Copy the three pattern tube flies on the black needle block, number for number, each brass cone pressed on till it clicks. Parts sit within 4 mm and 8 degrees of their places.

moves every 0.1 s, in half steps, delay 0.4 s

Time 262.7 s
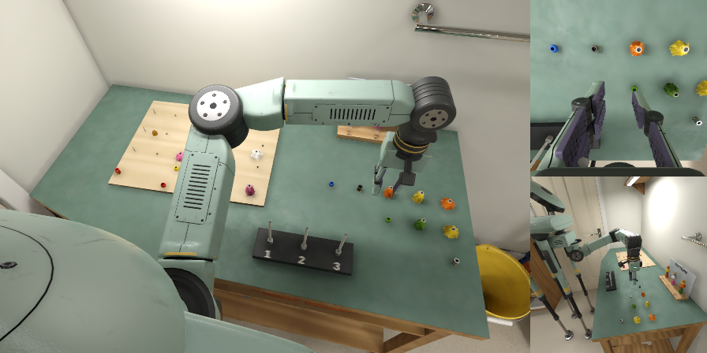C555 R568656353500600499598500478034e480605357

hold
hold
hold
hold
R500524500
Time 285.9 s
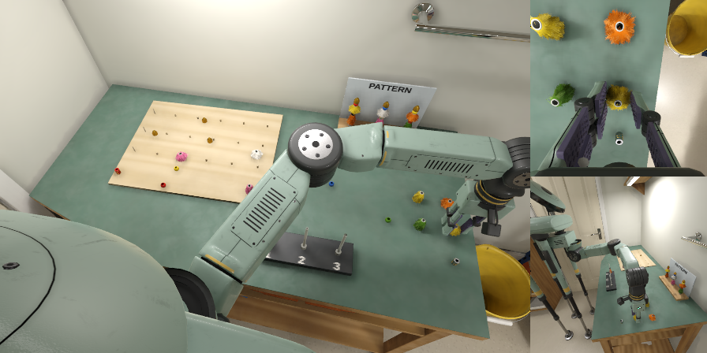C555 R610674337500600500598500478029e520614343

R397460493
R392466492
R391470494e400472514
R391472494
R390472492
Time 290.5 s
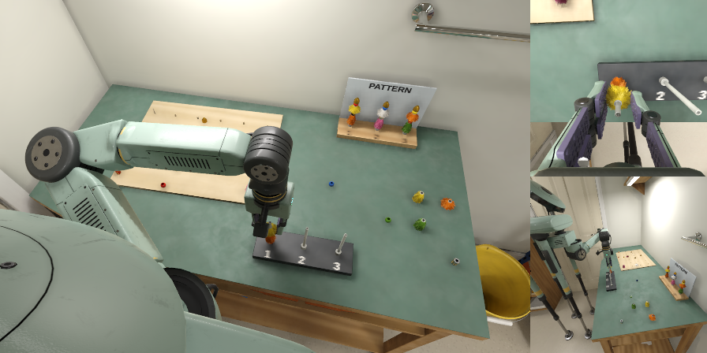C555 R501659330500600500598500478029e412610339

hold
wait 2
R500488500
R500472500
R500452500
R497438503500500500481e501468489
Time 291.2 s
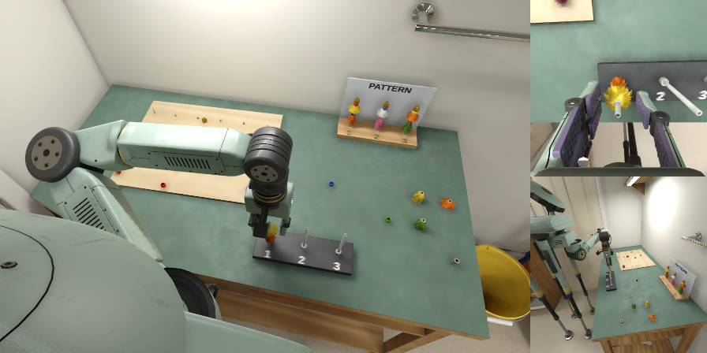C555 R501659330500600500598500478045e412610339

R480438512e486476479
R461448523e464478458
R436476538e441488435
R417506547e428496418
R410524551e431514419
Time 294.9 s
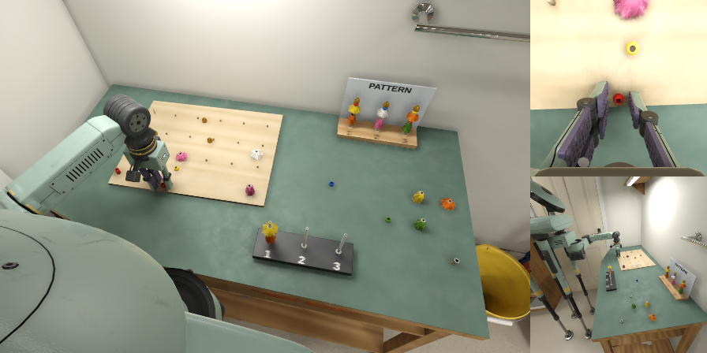C555 R428677371500600500598500478025e381626295

hold
hold
hold
hold
hold
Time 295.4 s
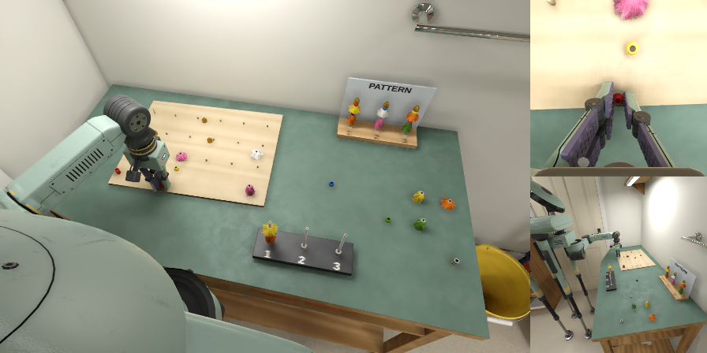C555 R428677371500600500598500478012e381626295

R500490500
R504474499
R518454491
R536440480
R557440466
R572448458
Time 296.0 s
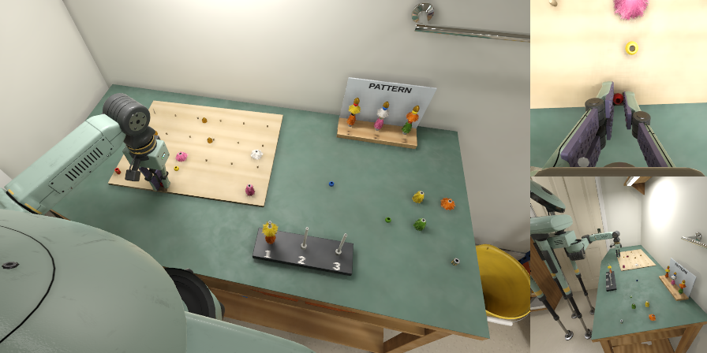C555 R428676371500600500598500478012e381625295

R579456454
R584460450
R586464450
R590466449
R588470449e526456534
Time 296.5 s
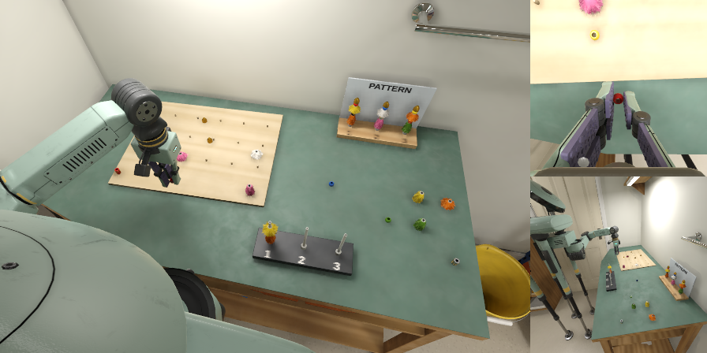C555 R440662365500600501598500478012e382617297

R588472449
R588472449
R588472449
R590472449e549448545
R590474449e555462558
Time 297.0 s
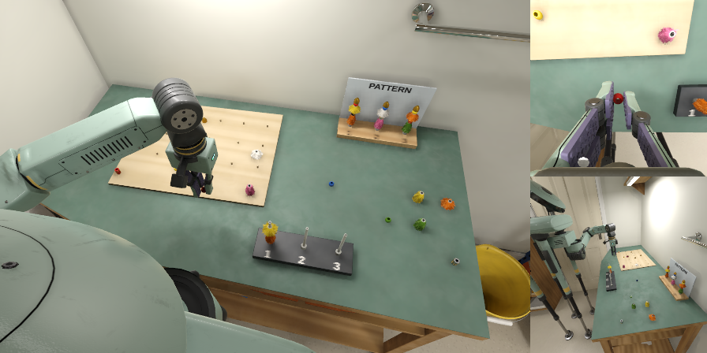C555 R465652350499600501598501478012e387607305

R590478449e560486575
R583484453e564506584
R565494464e553506565
R540502479
R520504488
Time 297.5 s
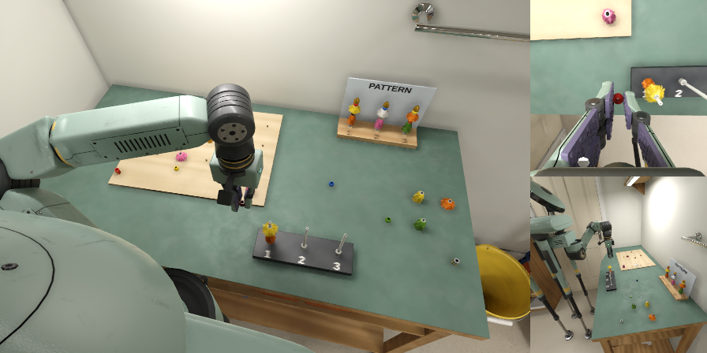C555 R486645338499600501598501478012e399594317

hold
hold
hold
R500510500
R500520500
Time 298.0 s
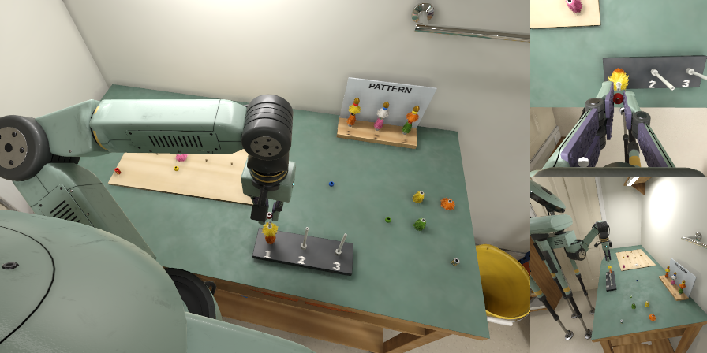C555 R501643329500600500598500478012e411593330

R500522500
R500518500
R500512500
R500508500
R500508500
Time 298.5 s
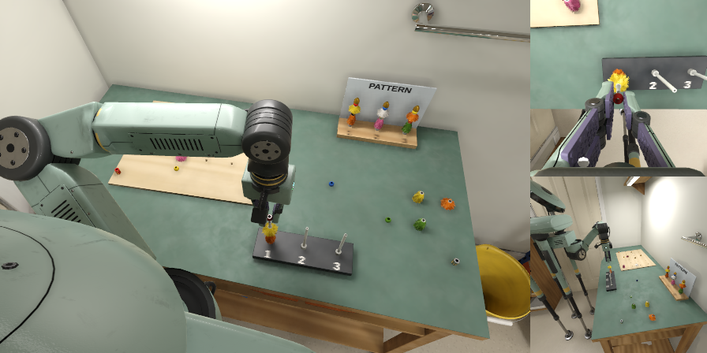C555 R501646329500600500598500478012e411594331

R500512500
hold
hold
hold
R500514500
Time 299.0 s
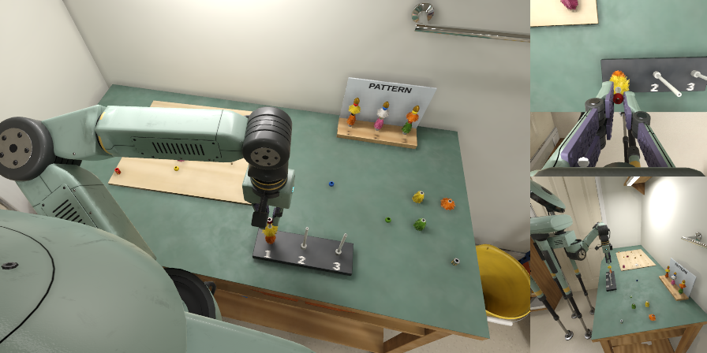C555 R501649329500600500598500478012e411596331

R500526500
R500524500
R500512500
R500506500
hold
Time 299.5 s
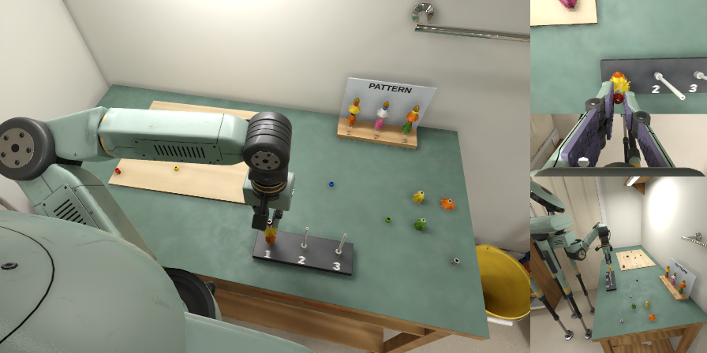C555 R501651329500600500598500478012e411596332

hold
R500500500500500500515
hold
hold
hold
hold
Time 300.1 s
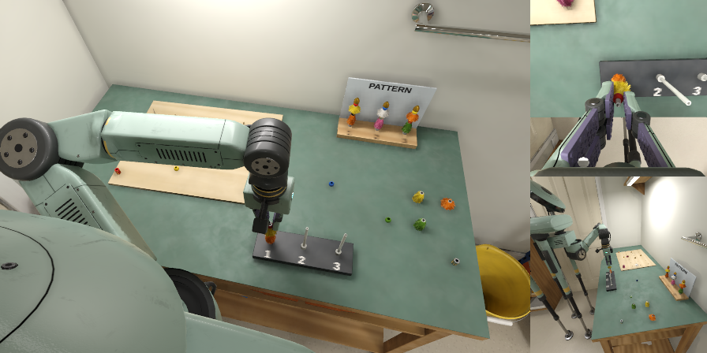C555 R501655329500600500598500478012e410598332

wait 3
R500494500
R500484500
R500472500
R499466502500498500500
R493468514500492500500
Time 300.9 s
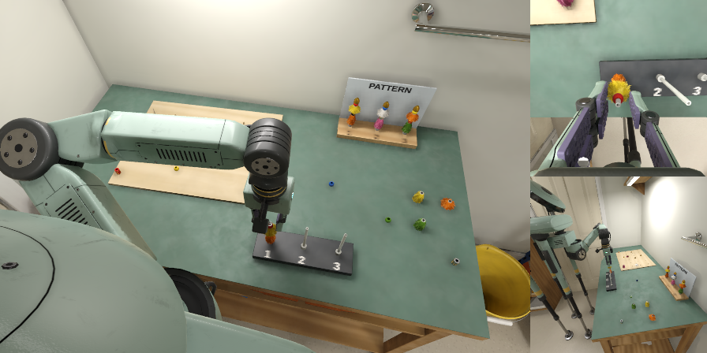C555 R501655329500600500598500478027e410598332

R485476529500484500500
R477490544500474500500e481492476
R469500554500466500500
R468506558500462500500
R469510560500462500500
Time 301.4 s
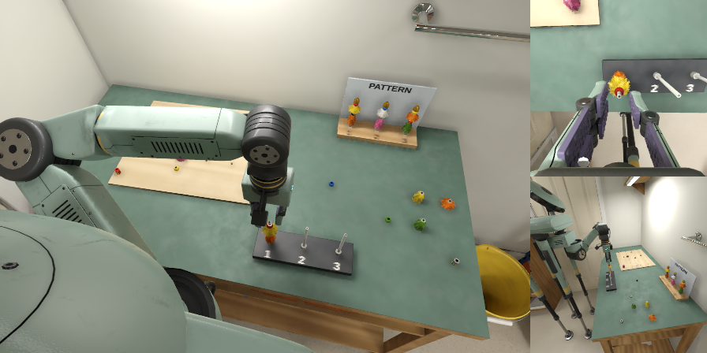C555 R500648331500600500598500481027e410596331

R468512558501462502500e487508489
R468514558501462502500e486528502
R468514558502460499500e486530502
R470516558502462499500
R469516556501462502500
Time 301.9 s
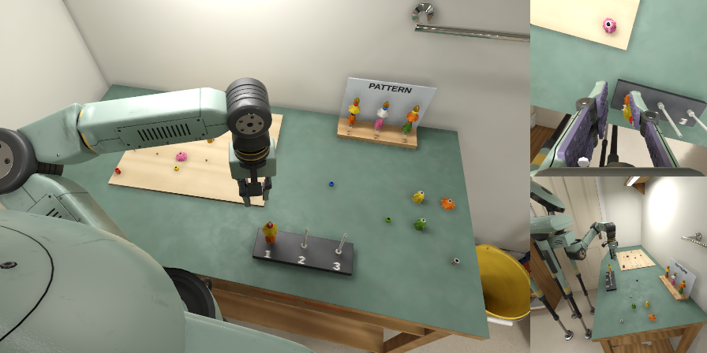C555 R493647343501600500600499507027e405595325

R468518558501462502500
R468516558502462499500
R468516556502462499500
R469516556502462499500
R470518558502462499500
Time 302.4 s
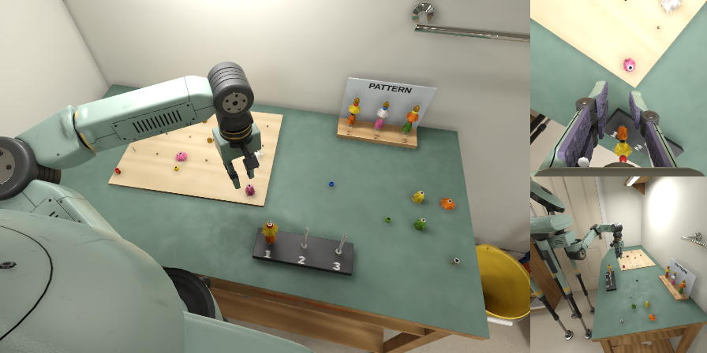C555 R484651360500600499589500545027e402600325

R470518558500462500500
R468518556501462502500
R469516556502462501500
R469516556502462499500
R469518556502464499500
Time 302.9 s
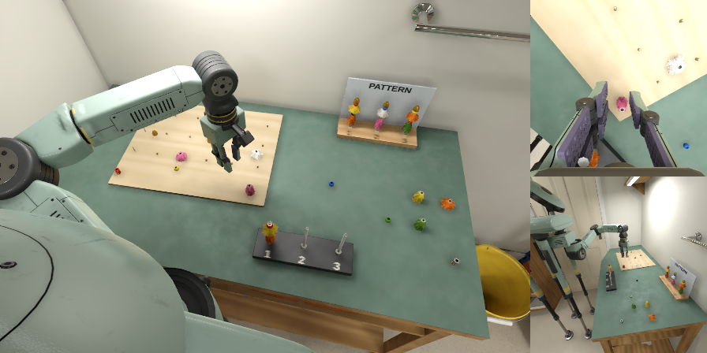C555 R476656376501600500568500574027e401601324

R468520558501462502500
R470520558501460502500
R471520555502462499500
R469522556502462499500
R471522553502462499500
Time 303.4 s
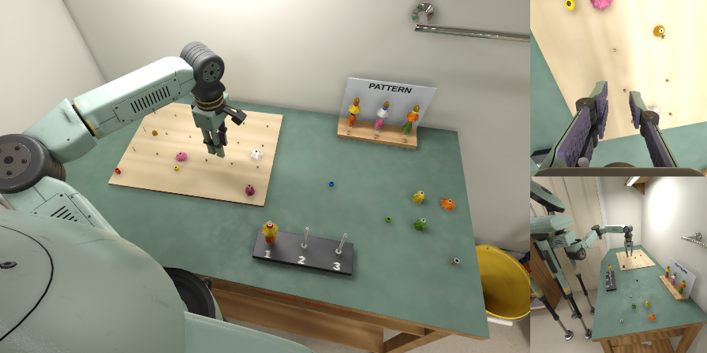C555 R468660389500600500541500591027e403603327

R475520546502462501500
R481520536502464501500
R488518524500470500500
R493514512500478500500
R497508505
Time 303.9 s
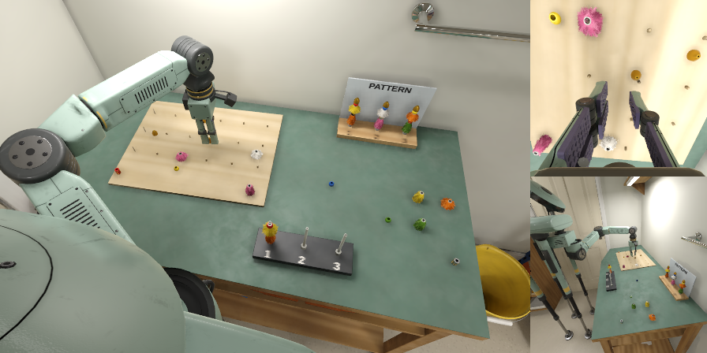C555 R459667406500600500503500600027e406605332

hold
R500500500
hold
R500502500
R500516500
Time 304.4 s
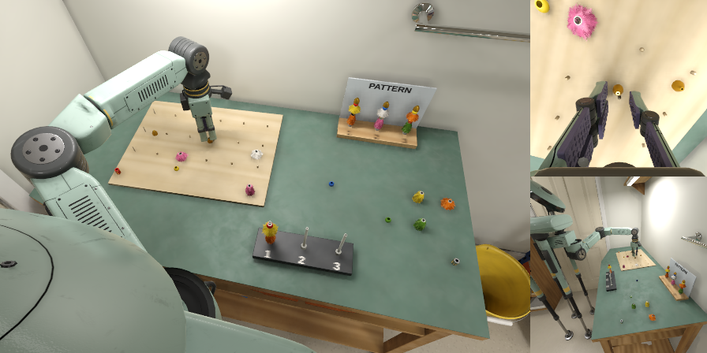C555 R456671412500600500479500598027e408607335

R500530500
R502530501
R502518499
R500510500
R498506501
hold
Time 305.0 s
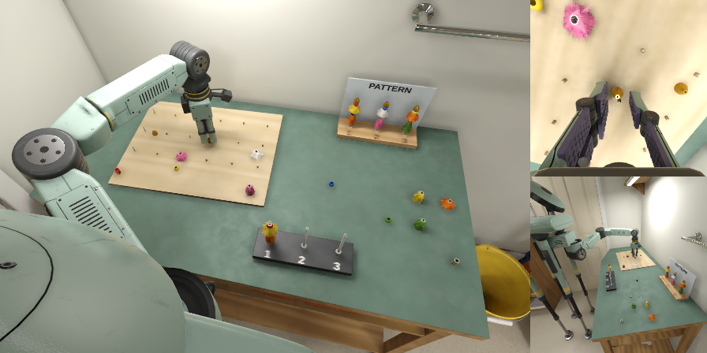C555 R455674412500600500479500598027e408609335

R500500500500498500473
hold
hold
hold
hold
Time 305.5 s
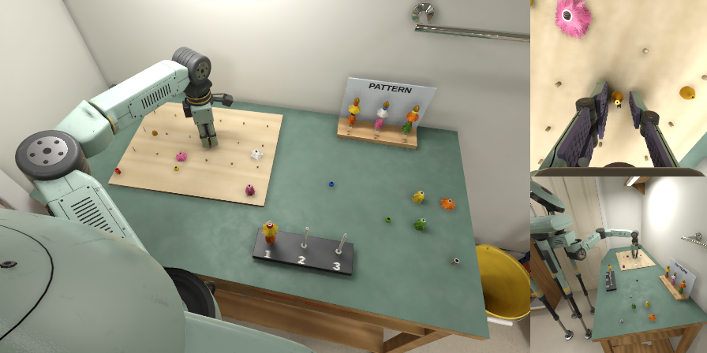C555 R456677412500600500479500598027e408610336

hold
hold
hold
R500488500
R501476498500502500500
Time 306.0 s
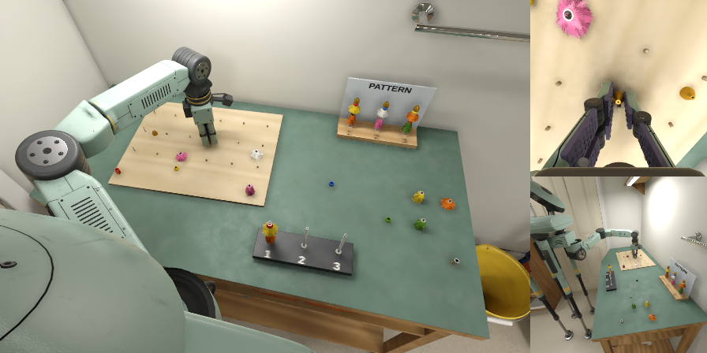C555 R456677412500600500478500598013e408610336

R504464493500508500500
R508458483500516500500
R516458469500526500500
R523458456500536500500
R528464449498538501500
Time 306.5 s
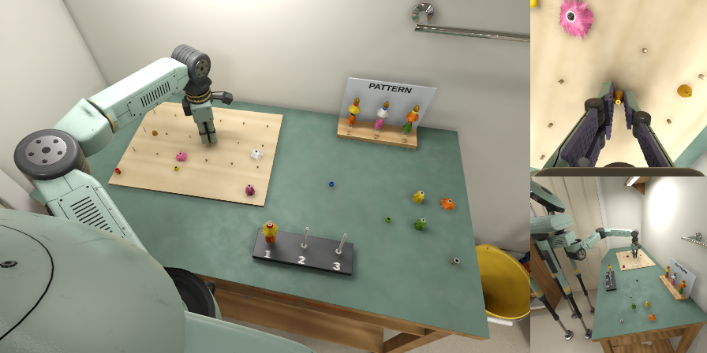C555 R456675412500600500478500598013e408609335

R529468447498538501500
R531472444498538501500
R531474444498538499500
R532476442498540499500
R532478442500538500500
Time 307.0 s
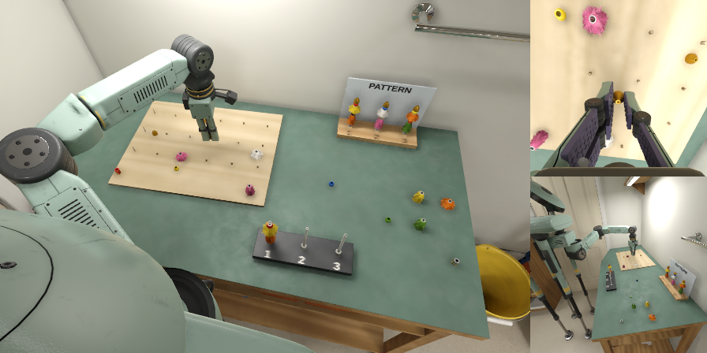C555 R461664403500600501504499600013e406603331

R532480442500538500500
R532480442498538501500
R532482442498538499500
R532482442498538501500
R532482442498538501500
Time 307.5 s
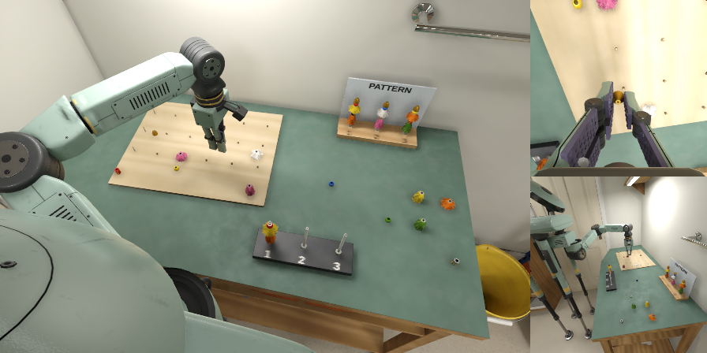C555 R469657388500600501539499592013e403600326

R533482439498538501500e501492496
R531484440499538498500e501494496
R531482440499538498500
R532482442498538501500
R534484441498538501500
